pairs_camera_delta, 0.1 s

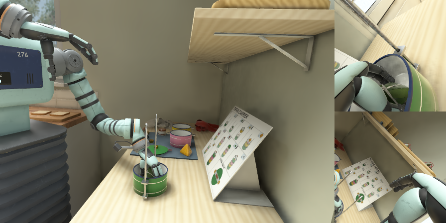R -221 -102 439, 34 87 36, 83 -45 32, 81, tips 13 -10 103, 20 89 104, 5 90 105. L -60 249 667, 0 99 14, -83 -8 56, 43, tips 14 -12 105, 20 -67 105, 6 -67 105. Base. Camera 1259, 4 -98 -19

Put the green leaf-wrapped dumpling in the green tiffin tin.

R: position x=+0 y=+0 z=+0 rotation rx=-0.1 ry=+0.0 rz=-0.1 thumb thumb_x=+0 thumb_y=+0 thumb_z=+0 index index_x=+0 index_y=+0 index_z=+0 middle middle_x=+0 middle_y=+0 middle_z=+0 | L: position x=+0 y=+4 z=+1 rotation rx=-0.1 ry=-0.1 rz=+0.0 grip=-15 thumb thumb_x=+1 thumb_y=-10 thumb_z=-1 index index_x=-1 index_y=+6 index_z=-1 middle middle_x=+0 middle_y=+3 middle_z=+0 | base forward=+0 left=+0 turn_left=+0.0
